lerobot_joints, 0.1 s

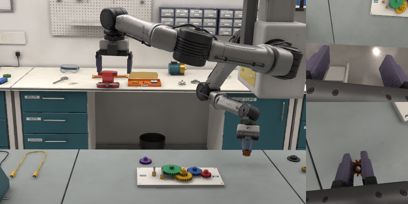R joints 24 39 -122 137 -26 -60 -134, 46 -38 76, 16 65 -74, 97 -25 0, 17. L joints 101 28 -88 76 -82 99 -49, 614 167 466, 0 0 -100, -99 12 0, 94. Torso joints 504. Camera 552 1506 746, -5 -96 -29, -100 5 2
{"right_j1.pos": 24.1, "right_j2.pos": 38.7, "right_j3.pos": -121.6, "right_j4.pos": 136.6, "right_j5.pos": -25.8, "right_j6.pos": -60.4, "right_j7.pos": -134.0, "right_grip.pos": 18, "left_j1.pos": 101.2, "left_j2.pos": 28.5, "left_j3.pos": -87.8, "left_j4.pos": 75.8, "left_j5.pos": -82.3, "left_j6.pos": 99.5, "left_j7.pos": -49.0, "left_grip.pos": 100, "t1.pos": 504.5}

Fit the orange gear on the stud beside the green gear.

{"right_j1.pos": 26.6, "right_j2.pos": 35.8, "right_j3.pos": -115.6, "right_j4.pos": 139.2, "right_j5.pos": -19.4, "right_j6.pos": -66.3, "right_j7.pos": -132.2, "right_grip.pos": 0, "left_j1.pos": 101.2, "left_j2.pos": 28.5, "left_j3.pos": -87.8, "left_j4.pos": 75.8, "left_j5.pos": -82.3, "left_j6.pos": 99.5, "left_j7.pos": -49.0, "left_grip.pos": 100, "t1.pos": 504.5}
